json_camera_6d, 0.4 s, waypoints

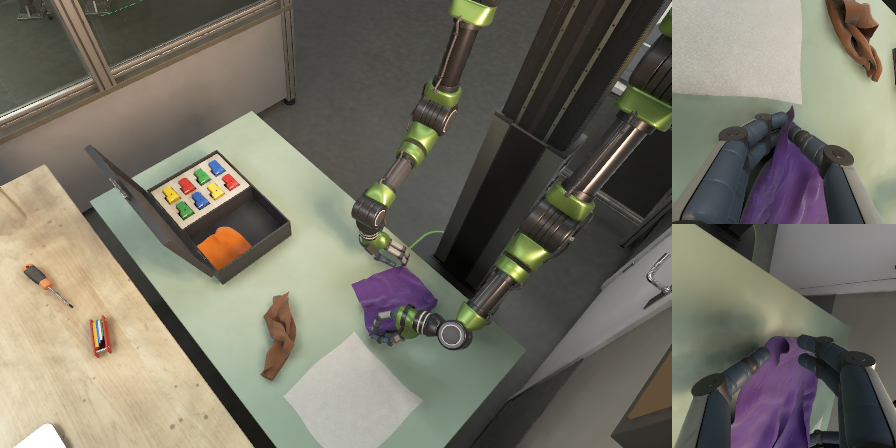R 190 119 1368, 65 62 43, 65 -17 -74, 29, tips 0 -24 146, 12 23 147, -12 23 146. L 115 302 1244, -64 40 66, -51 -86 3, 0, tips 0 6 147, 12 -4 148, -12 -5 148. Base. Camera 2084, 3 -55 -83
{"right": {"position": [0.190, 0.119, 1.368], "rotation": [0.386, -0.763, 0.518, 0.652, -0.172, -0.739], "gripper": 0.029, "thumb": [0.000, -0.024, 0.146], "index": [0.012, 0.023, 0.147], "middle": [-0.012, 0.023, 0.146]}, "left": {"position": [0.115, 0.302, 1.244], "rotation": [-0.574, 0.319, -0.754, -0.511, -0.859, 0.026], "gripper": 0.000, "thumb": [0.000, 0.006, 0.147], "index": [0.012, -0.004, 0.148], "middle": [-0.012, -0.005, 0.148]}, "base": [0.000, 0.000, 0.000]}

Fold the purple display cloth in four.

{"right": {"position": [0.203, 0.123, 1.365], "rotation": [0.379, -0.766, 0.519, 0.655, -0.174, -0.735], "gripper": 0.029, "thumb": [0.000, -0.024, 0.146], "index": [0.012, 0.023, 0.147], "middle": [-0.012, 0.023, 0.147]}, "left": {"position": [0.115, 0.303, 1.244], "rotation": [-0.566, 0.320, -0.760, -0.520, -0.854, 0.027], "gripper": 0.000, "thumb": [0.000, -0.002, 0.143], "index": [0.012, 0.002, 0.145], "middle": [-0.012, 0.004, 0.145]}, "base": [0.000, 0.000, 0.000]}
